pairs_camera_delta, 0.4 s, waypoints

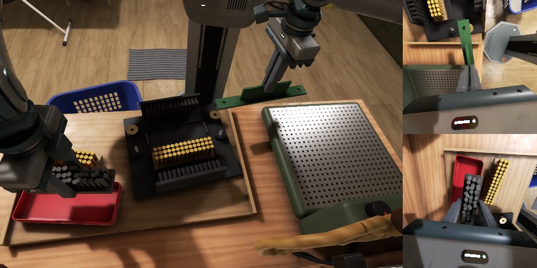R -265 92 472, -9 52 85, -4 -86 51, 49. L 174 -126 604, -9 53 85, -28 -83 48, 5. Base. Camera 590, 10 -52 -85

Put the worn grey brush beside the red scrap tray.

R: position x=-30 y=+36 z=+13 rotation rx=-1.0 ry=+0.6 rz=+1.9 grip=-10 | L: position x=+0 y=-1 z=-1 rotation rx=-0.1 ry=-0.3 rz=+0.1 grip=-5 | base forward=+0 left=+0 turn_left=+0.0
